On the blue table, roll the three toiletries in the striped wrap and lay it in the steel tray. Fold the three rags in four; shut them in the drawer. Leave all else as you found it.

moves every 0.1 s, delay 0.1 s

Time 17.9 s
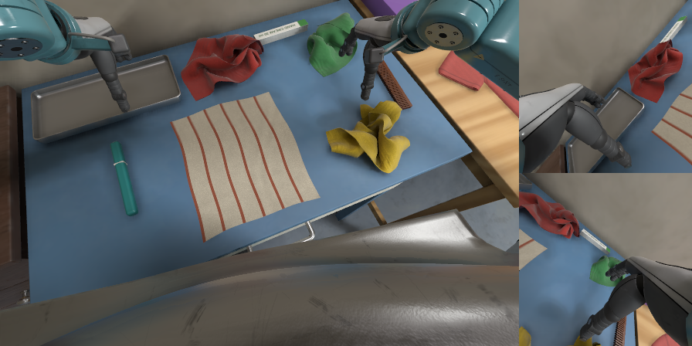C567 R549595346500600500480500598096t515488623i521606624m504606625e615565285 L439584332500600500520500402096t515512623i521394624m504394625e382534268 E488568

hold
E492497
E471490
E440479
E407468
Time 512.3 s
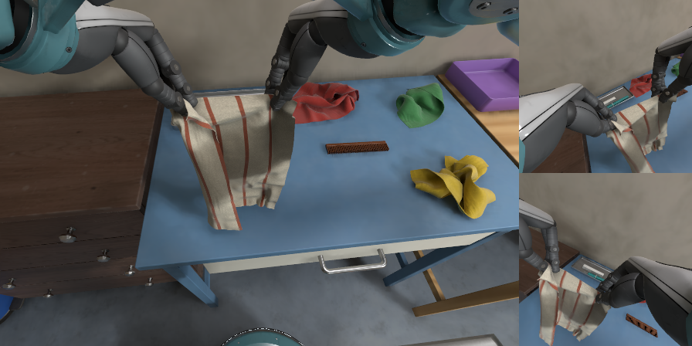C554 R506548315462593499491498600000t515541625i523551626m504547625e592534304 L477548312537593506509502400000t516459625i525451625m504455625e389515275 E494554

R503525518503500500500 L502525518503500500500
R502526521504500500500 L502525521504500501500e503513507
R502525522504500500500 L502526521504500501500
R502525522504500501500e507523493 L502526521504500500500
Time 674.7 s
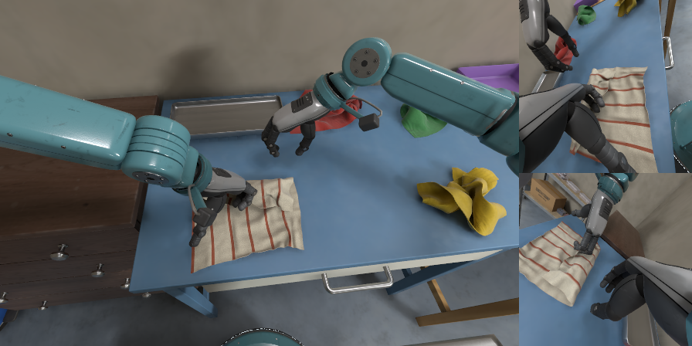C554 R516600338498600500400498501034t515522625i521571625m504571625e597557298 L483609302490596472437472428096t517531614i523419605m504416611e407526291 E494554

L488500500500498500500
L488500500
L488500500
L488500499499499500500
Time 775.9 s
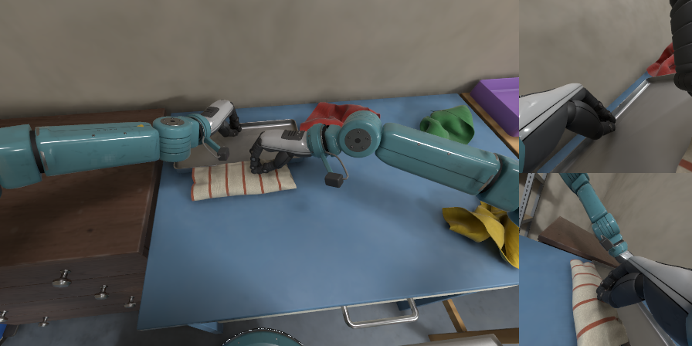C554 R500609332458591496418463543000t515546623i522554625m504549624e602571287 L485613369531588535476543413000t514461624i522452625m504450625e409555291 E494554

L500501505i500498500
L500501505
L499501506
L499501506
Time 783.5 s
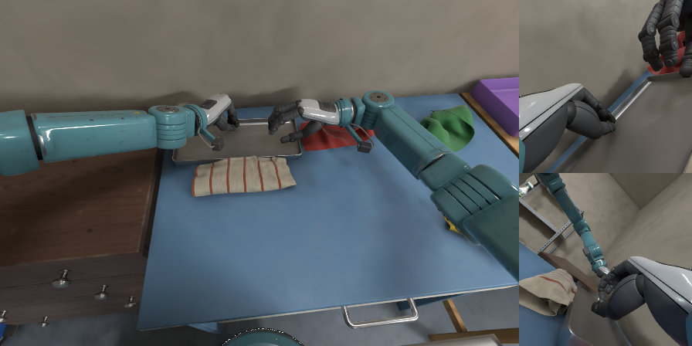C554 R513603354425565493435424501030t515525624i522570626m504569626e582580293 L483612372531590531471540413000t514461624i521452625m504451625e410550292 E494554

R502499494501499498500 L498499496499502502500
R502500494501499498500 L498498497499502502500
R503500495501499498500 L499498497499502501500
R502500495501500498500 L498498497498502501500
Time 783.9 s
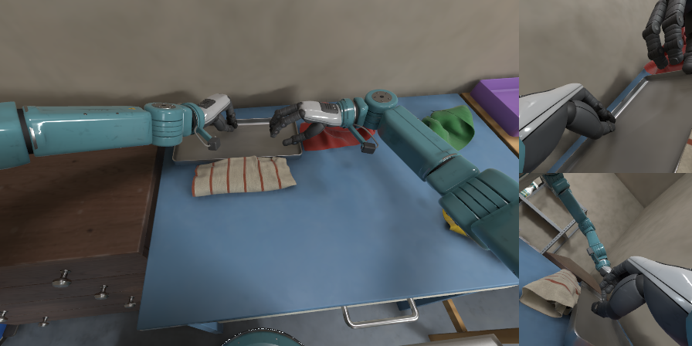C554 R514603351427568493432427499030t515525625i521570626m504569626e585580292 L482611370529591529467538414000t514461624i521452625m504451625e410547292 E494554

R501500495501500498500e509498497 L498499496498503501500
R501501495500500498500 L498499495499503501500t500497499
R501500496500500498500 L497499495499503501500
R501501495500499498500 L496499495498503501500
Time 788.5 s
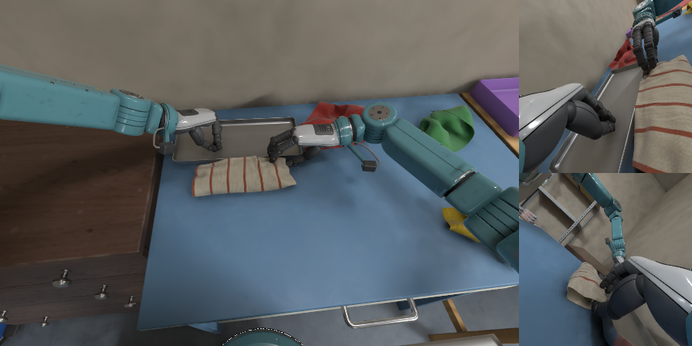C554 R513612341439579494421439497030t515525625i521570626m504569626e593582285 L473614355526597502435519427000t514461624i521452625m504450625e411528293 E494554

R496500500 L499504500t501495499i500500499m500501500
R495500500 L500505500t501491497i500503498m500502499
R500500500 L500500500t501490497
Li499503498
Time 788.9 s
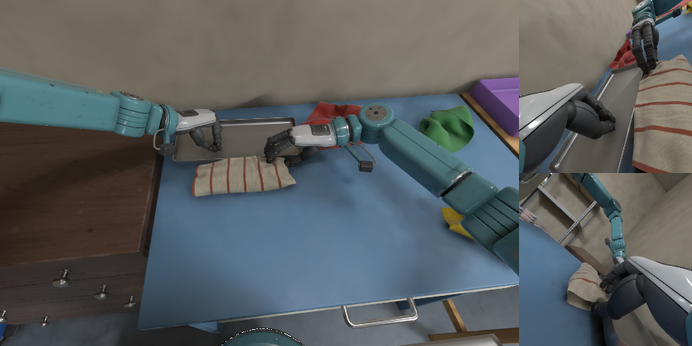C554 R511612341439579494421439497030t515525625i521570626m504569626e592583286 L473615355526597503435520427000t514460624i522452625m504451625e410529293 E494554

R502500501
Lt502491497
hold
Lt503490497i499503498
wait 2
R498501500 L500501500
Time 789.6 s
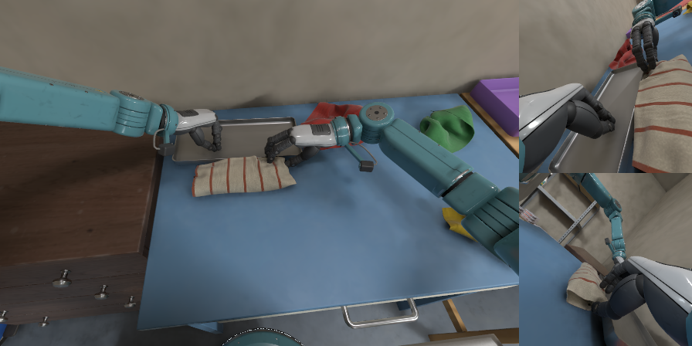C554 R512612341439579494421439497030t515525625i521570626m504569626e592583286 L473614355526597503435519427000t513459624i520452625m504451624e410528293 E494554

R497501499500499501500 Lt503490497
R496500499 L500502500
R497500500
R497500500501500500500 Lt503492498i500502499m500501500
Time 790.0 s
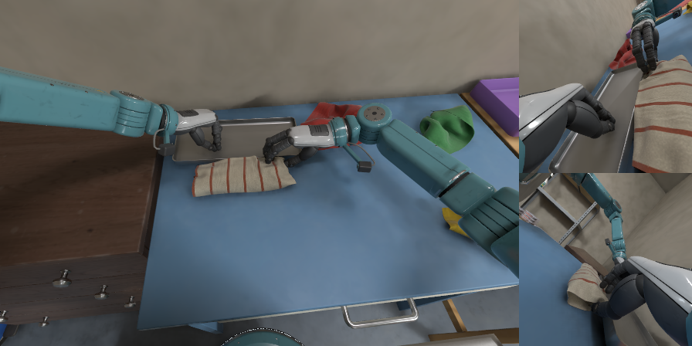C554 R511612341438578494422438496030t515525625i521570626m504569626e591583286 L473615355526597503435520427000t513459624i520452625m504451624e410529293 E494554

Lt502496499i501499500m500500501
Lt502495499i501500500m500501500
Lt502491497i500503498m500502499
Lt502492498i499503499m500501499
Rt500503500i500497500m500497500 Lt502493498i499502499
Rt500506500i500494500m500494500 Lt503492498i500503499
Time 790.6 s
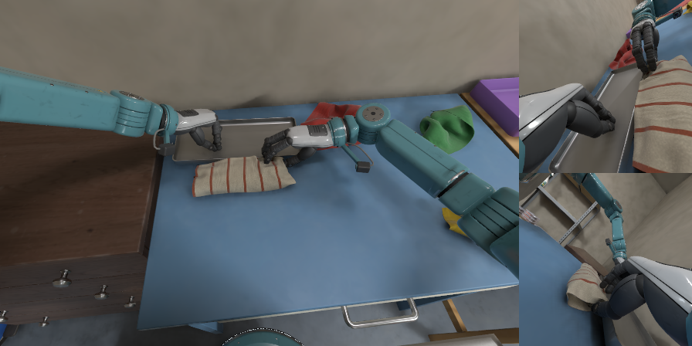C554 R510612340438578495422438495029t515525625i521570626m504569626e591583286 L473614355526597503435520427000t513459624i521452625m504451625e410529293 E494554

Ri500494500 Lt503491497i500504498m500502499
Rt500505500i500494500m500494500
Rt500505500i500494500m500494500 Lt502494498i499502499m500501500
R501500500499500499500t500505500i500494500m500494500
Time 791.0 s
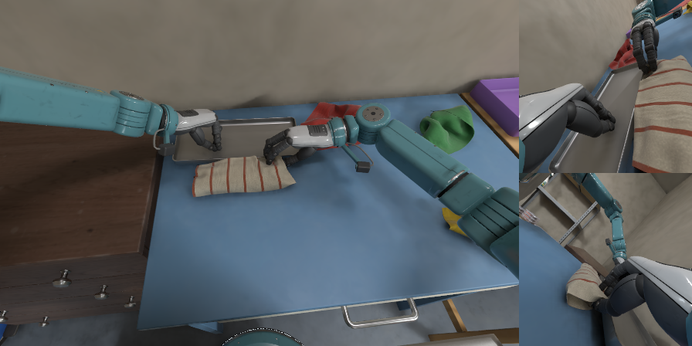C554 R510612340438578495422438496016t515531625i521562626m504562626e591583286 L473615355526597503435519427000t513459624i521452625m504451625e410529293 E494554

Rt500505500i500493500m500494500
R500499500t500505500i500493500m500494500 Lt503492498i500503499
Rt500505499i500493499m500494499 Lm500501499
R500500501t500505500i500492499m500493500
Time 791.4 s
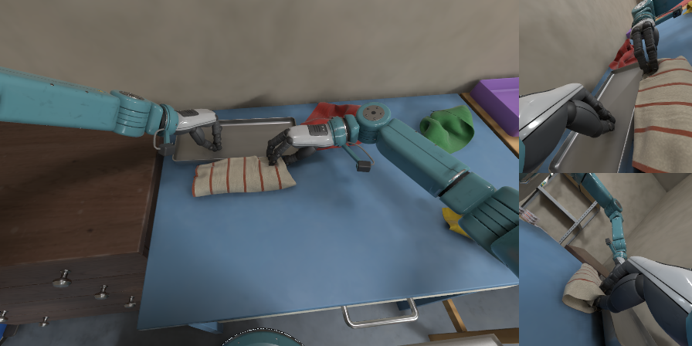C554 R510612340439579494421439496002t516537625i521555626m504554626e591583286 L473614355526597503435520427000t513459624i521452625m504451625e410529293 E494554

Rt500505500i500493499m500494500 Lt502494498i500502499m500501500
Rm500495500
Rt500508499 Lt502495499i499502499
Rt500507498m501498499
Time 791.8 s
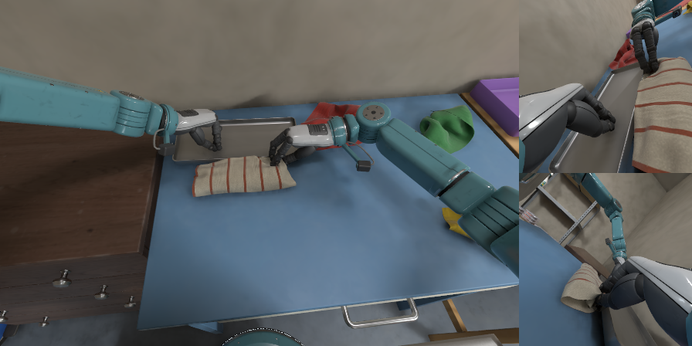C554 R510612341439579494421439496000t515538626i521551626m504548626e591583286 L473614355526597503435520427000t513459624i521452625m504451625e410529293 E494554

Rt501513496i499491497m501496498 Lt502495499i500501500
Rt502519493i499487495m501494496
Rt502520492i498486494m500493496
hold
hold
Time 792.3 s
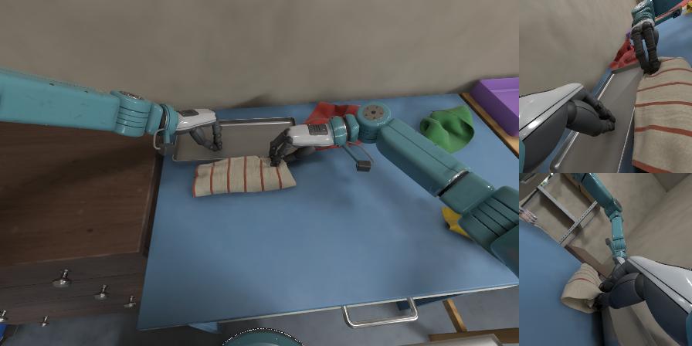C554 R510612341439579494421439496000t515539625i522550626m504547625e591583286 L473614355526597503435520427000t513459625i522450625m504451625e410529293 E494554

hold
Rm502495497
hold
R500499500500501500500
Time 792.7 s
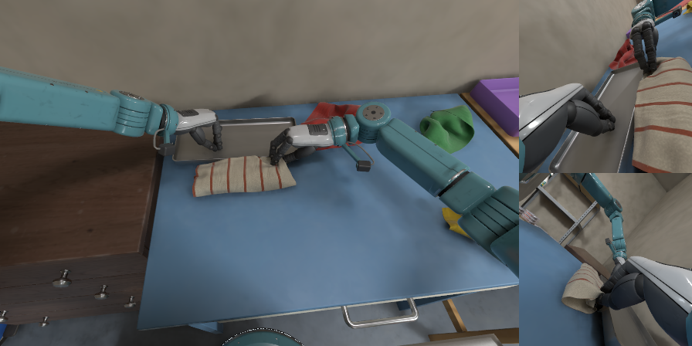C554 R510612341439579494421439496000t513540625i518551625m504547625e591583286 L473614355526597503435520427000t513459624i522450625m504451625e410529293 E494554

R500498501
R500497502
R499495502
R498495502
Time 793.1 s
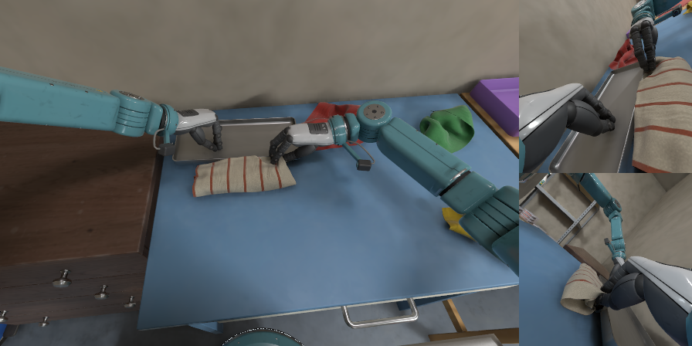C554 R510611341439579494421439497000t513540625i518551625m504548626e592583286 L473614355526597503435520427000t513459624i522450625m504451625e410529293 E494554

R499495502
R499495502
R499494502
R498495502
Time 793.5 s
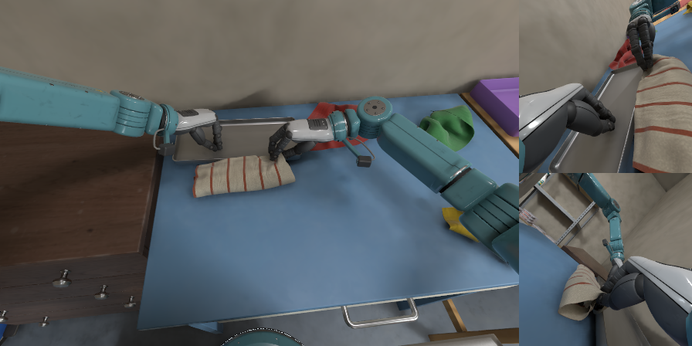C554 R510609342439579494421439497000t513540625i518551625m504548626e592582287 L473614355526597503435520427000t513459624i522450625m504451625e410529293 E494554

R498495502
R498495503
R498495503
R498495503
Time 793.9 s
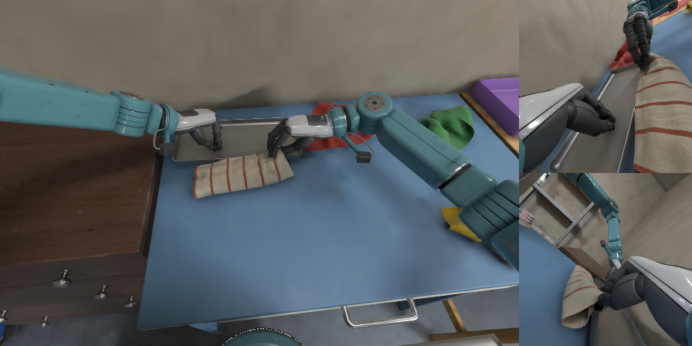C554 R509607343439579494421439497000t513540625i518551625m504548626e591581288 L473614355526597503435520427000t513459624i522450625m504451625e410529293 E494554

R498495503
R498496503
R498496503
R498495503
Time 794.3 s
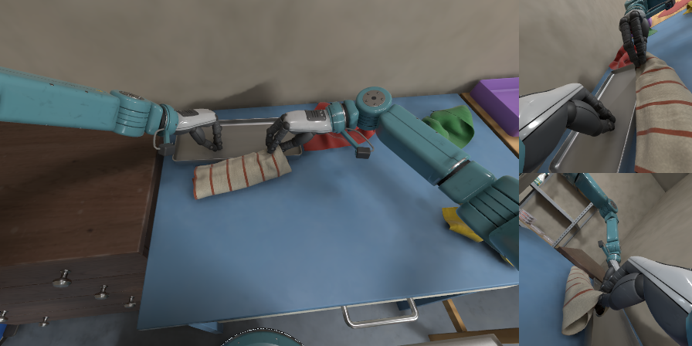C554 R508605344439579494421439497000t513540625i518551625m504548626e590580289 L473614355526597503435520427000t513459624i522450625m504451625e410529293 E494554

R497495503
R497496503
R498496502
R498495502
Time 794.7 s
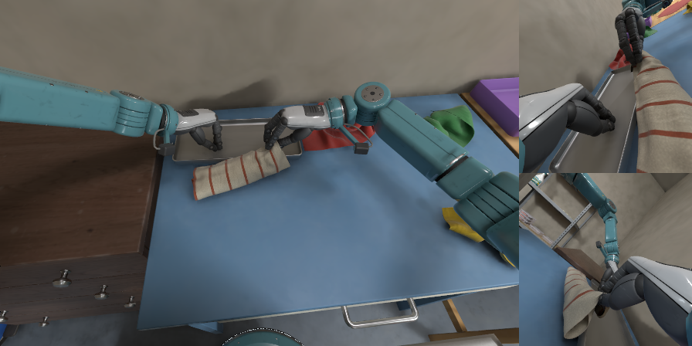C554 R507603345439579494421439497000t513540625i518551625m504548626e589579290 L473614355526597503435520427000t513459624i522450625m504451625e410529293 E494554

R498495502
R498495502
R498495502
R497496502
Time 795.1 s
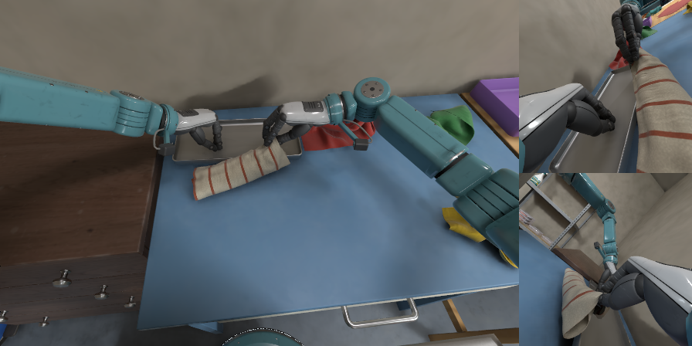C554 R506601346439579494421439497000t513540625i518551625m504548626e589579291 L473614355526597503435520427000t513459624i522450625m504451625e410529293 E494554

R498497502
R499498501
hold
hold
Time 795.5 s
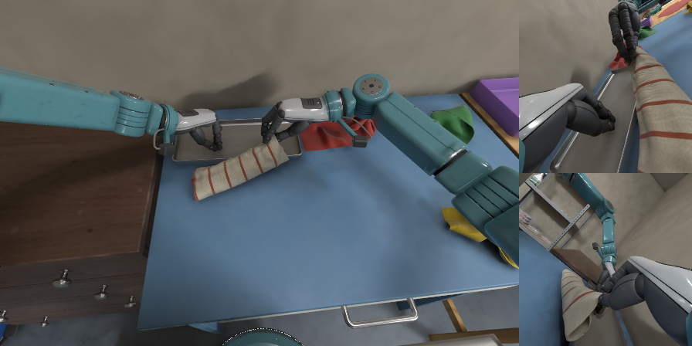C554 R505599346439579494421439497000t513540625i518551625m504548626e588578292 L473614355526597503435520427000t513459624i522450625m504451625e410529293 E494554

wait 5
R501501499 L501501501
R502501497 L501499503501499500500
R502501497 L502498504501498500500
R501500497501500501500 L503497504501497500500i499502499
R501500497 L504497503501497499500m500501499
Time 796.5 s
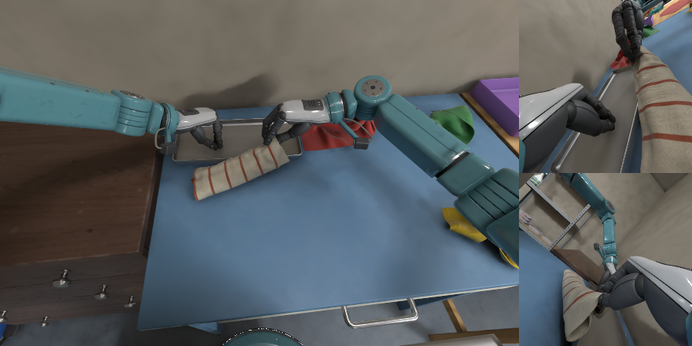C554 R506600345439579494421439497000t513540625i518551625m505548626e589578291 L473614356526597504436520426000t514459625i522450625m504450625e410529293 E494554

R502500497 L503497503502498499500
R502501497 L503497504502498499500
R502501497 L503498504502497500500
L504499504501497499500
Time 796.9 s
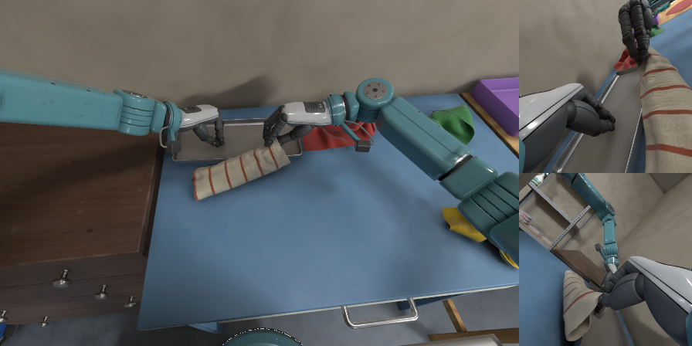C554 R507600344438579495422438496000t513540625i518551625m505548626e591579290 L475613358526596507439522424000t513459625i521451625m504450625e410530293 E494554

R501500498 L504500504501497499500t502497499i500500499m501500500
L504500504501497499500
R501501498 L504500504502497499500t502498499i500499500
R501500498 L504500504502497499500t502497499
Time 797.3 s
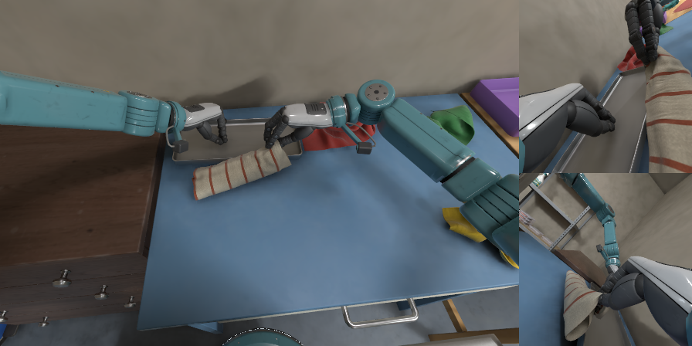C554 R507600343438578495422438496000t513540625i518551625m505548626e591579289 L477612359527596510442524422000t513460625i521452625m504450625e410531293 E494554

R501500498 L504500504502496499500i501499500
R501500498 L504500504501496499500
R501501498 L504500503501497499500
R501501498 L505500503501497499500t501497499i500498500
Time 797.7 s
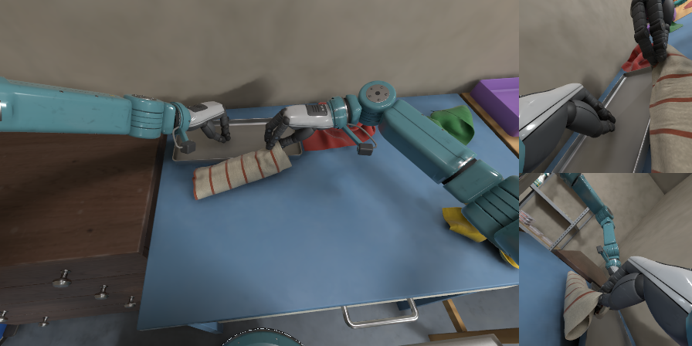C554 R507600342438578495422438496000t513540625i518551625m505548626e592580288 L478612361528595513447527420000t513460625i521452625m505450625e409535293 E494554

R501501498 L504500504502497499500
R501500498 L504500504502497498500
R501500498 L503500504502497498500
R501501498 L504500504501497499500
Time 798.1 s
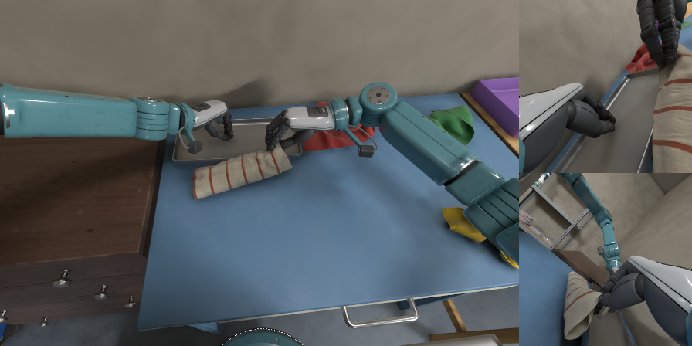C554 R508601341438578495422438496000t513540625i518551625m505548626e593580288 L480612363529594517451530418000t513460624i521452625m505450625e409538293 E494554

Re503497500 L504500504501497499500t501497499
R501500499 L505500503502497499500
R501499498 L504500503502497499500i501498500
R501501497 L504500504501497499500
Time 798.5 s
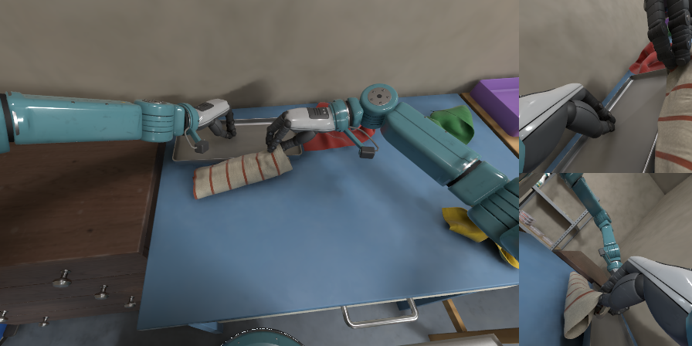C554 R508601341438578495422438496000t513540625i518551625m505548626e594579288 L482612365530593520455532417000t513460624i521452625m505450625e409542293 E494554

R502501498 L504500504501496499500
L505500504502496499500t501497499
R501500498 L505500503502497499500
L504500503501497499500i500498500
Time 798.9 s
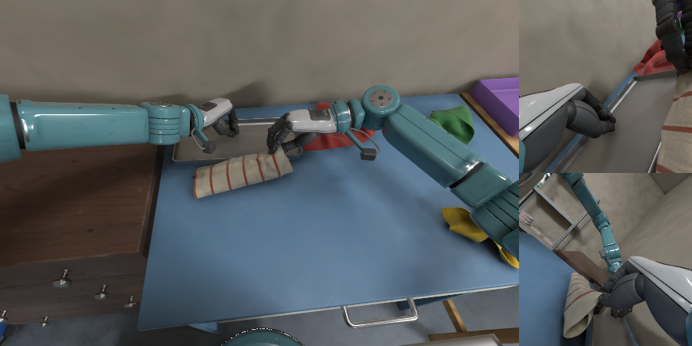C554 R509601340438578495422438496000t513540625i518551625m505548626e594580287 L484612367530592523460534415000t513460624i522452625m505450625e409545293 E494554

R501501498 L504500504501497499500
R501501498 L504501504502497499500
R501501498 L504501504502497498500
R501501498 L504501504502497498500
